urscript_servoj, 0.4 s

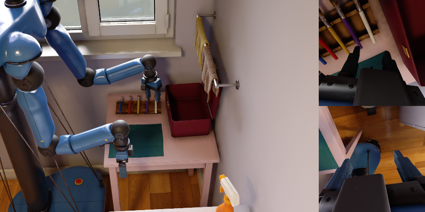R joints 4 -4 120 0 -115 -4, 394 -239 121, 0 0 -100, 0 -100 0, 94. L joints 1 15 95 1 -105 53, 541 221 119, 9 -2 -100, 80 -59 9, 50. Torso joints 672. Base. Camera 495 -1392 1468, 4 75 -66, 100 -5 0
servoj([0.0747, -0.0713, 2.0859, -0.0013, -2.0101, -0.0761]) # right
rq_move(0) # right
servoj([0.0216, 0.2642, 1.6647, 0.0238, -1.8380, 0.9260]) # left
rq_move(118) # left
set_torso([0.672])
set_base([0.000, 0.000, 0.0000])

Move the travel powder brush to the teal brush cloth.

servoj([0.0655, 0.2543, 1.6693, 0.0156, -1.8058, 1.1614]) # left
rq_move(145) # left
